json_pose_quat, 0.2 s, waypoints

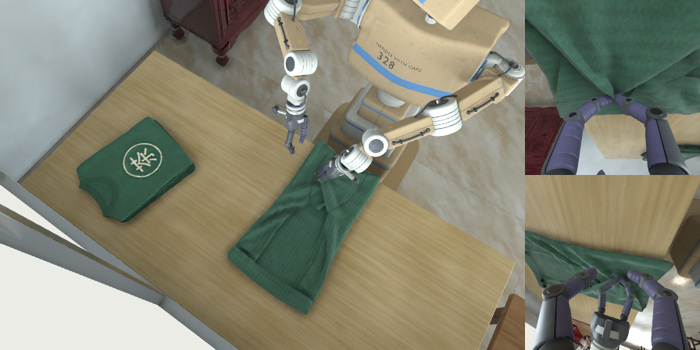R 513 -164 906, 25 28 -93, -97 0 -26, 45, tips 0 -31 146, 0 30 146. L 510 -50 816, 0 -38 -93, 100 0 0, 0, tips 0 9 144, 0 -6 143. Base. Camera 1104 90 2117, -33 -22 -92, -57 82 1
{"right": {"position": [0.513, -0.164, 0.906], "rotation": [0.190, -0.706, 0.682, 0.006], "gripper": 0.045, "thumb": [0.000, -0.031, 0.146], "index": [0.000, 0.030, 0.146]}, "left": {"position": [0.510, -0.050, 0.816], "rotation": [0.134, 0.694, 0.695, -0.136], "gripper": 0.000, "thumb": [0.000, 0.009, 0.144], "index": [0.000, -0.006, 0.143]}, "base": [0.000, 0.000, 0.000]}

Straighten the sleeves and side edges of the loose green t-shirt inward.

{"left": {"position": [0.510, -0.052, 0.813], "rotation": [0.135, 0.693, 0.694, -0.137], "thumb": [0.000, -0.010, 0.133], "index": [0.000, 0.020, 0.127]}}
